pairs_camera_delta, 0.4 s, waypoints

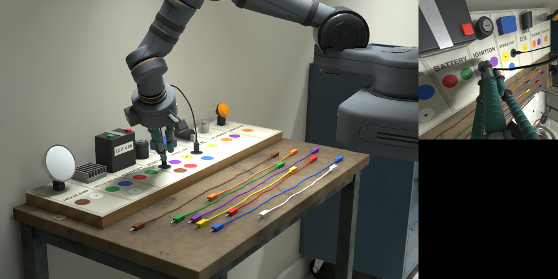R -113 28 1650, 7 65 76, 5 -76 64, 19. Base. Camera 585, 1 -96 -29

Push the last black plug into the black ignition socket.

position x=+0 y=-1 z=+1 rotation rx=+0.1 ry=+0.1 rz=-0.1 grip=-19 | base forward=+0 left=+0 turn_left=+0.0
